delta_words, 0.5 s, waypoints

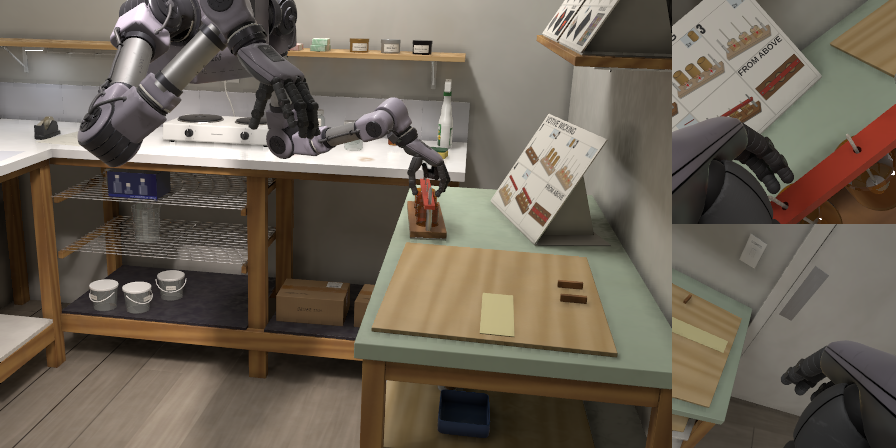R -85 208 1289, 0 100 0, 87 0 -50, 96, tips 15 -12 123, 26 105 124, 5 106 125, -16 106 122, -40 102 103. L 249 482 1974, 0 100 -1, -99 0 11, 44, tips 15 -18 124, 23 -76 125, 5 -76 125, -11 -40 64, -27 -38 58. Base. Camera 571, 1 28 96, 100 -2 0

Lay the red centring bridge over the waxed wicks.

R right 0 L left 4 up 77 away 1 open 1t500501500i500499500m500500500r500500501l500500500
